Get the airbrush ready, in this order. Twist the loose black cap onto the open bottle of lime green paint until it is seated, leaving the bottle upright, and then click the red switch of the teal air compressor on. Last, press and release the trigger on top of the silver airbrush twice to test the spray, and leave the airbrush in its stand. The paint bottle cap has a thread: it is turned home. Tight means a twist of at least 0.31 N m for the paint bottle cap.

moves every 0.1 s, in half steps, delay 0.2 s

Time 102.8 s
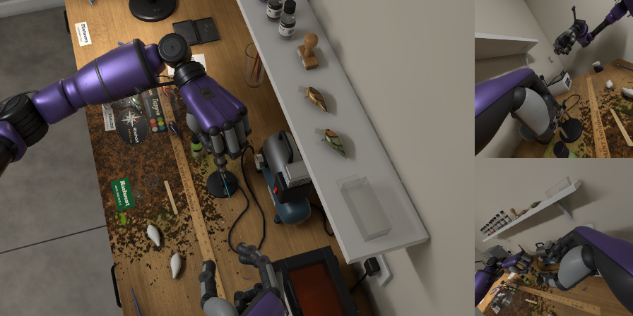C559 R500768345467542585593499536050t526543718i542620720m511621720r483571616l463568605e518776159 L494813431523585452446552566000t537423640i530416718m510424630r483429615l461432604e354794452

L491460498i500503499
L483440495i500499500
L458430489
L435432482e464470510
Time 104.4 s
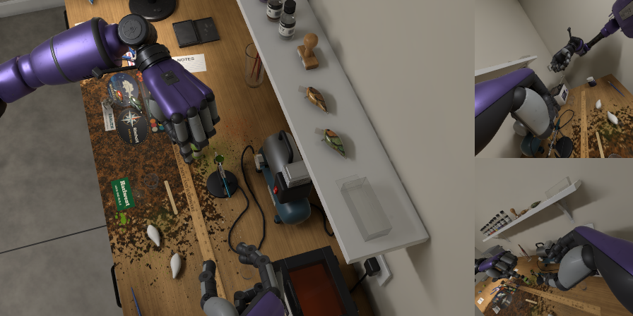C559 R500768345467542585593499536050t526543718i542620720m511621720r483571616l463568605e518776159 L473789424523585453446552566000t537423640i530418717m510424630r483429615l461432604e330777456

L492500500
hold
L493500499
hold
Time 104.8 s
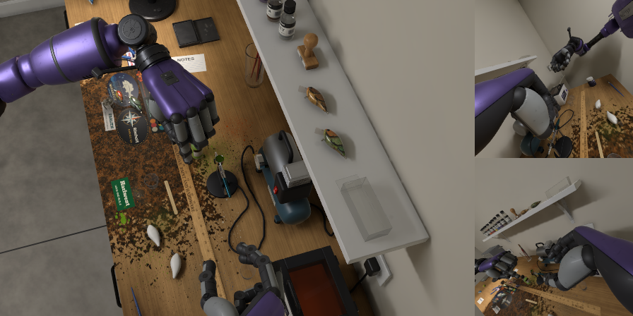C559 R500768345467542585593499536050t526543718i542620720m511621720r483571616l463568605e518776159 L473790424523585453446552566000t537423640i530418717m510424630r483429615l461432604e329776456

hold
hold
hold
hold
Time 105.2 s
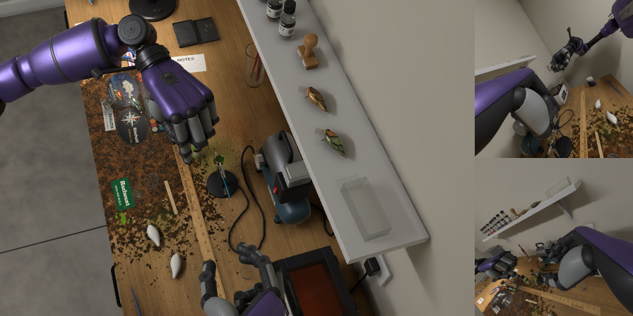C559 R500768345467542585593499536050t526543718i542620720m511621720r483571616l463568605e518776159 L473790424523585453446552566000t537423640i530418717m510424630r483429616l461432604e329776456

hold
hold
hold
hold
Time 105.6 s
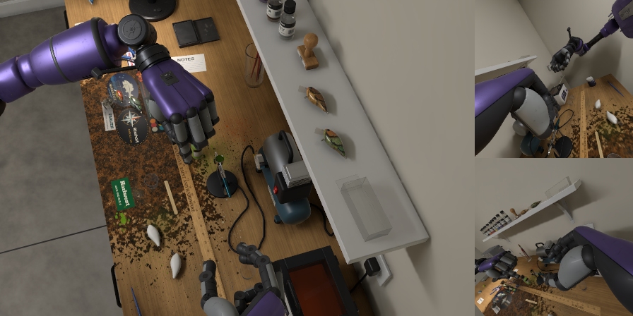C559 R500768345467542585593499536050t526543718i542620720m511621720r483571616l463568605e518776159 L473790424523585453446552566000t537423640i530418717m510424630r483429616l461432604e329776456

hold
hold
hold
hold
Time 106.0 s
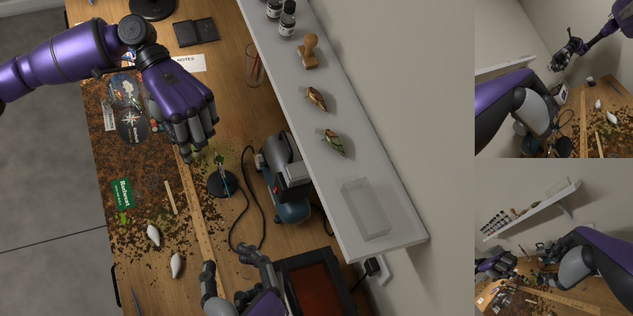C559 R500768345467542585593499536050t526543718i542620720m511621720r483571616l463568605e518776159 L473790424523585453446552566000t537423640i530418717m510424630r483429616l461432604e329776456

hold
hold
hold
hold
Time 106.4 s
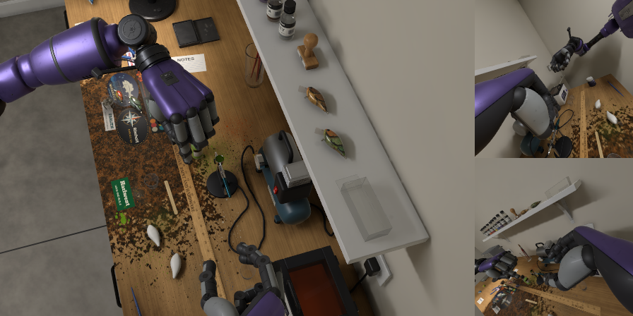C559 R500768345467542585593499536050t526543718i542620720m511621720r483571616l463568605e518776159 L473790424523585453446552566000t537423640i530418717m510424630r483429616l461432604e329776456

done
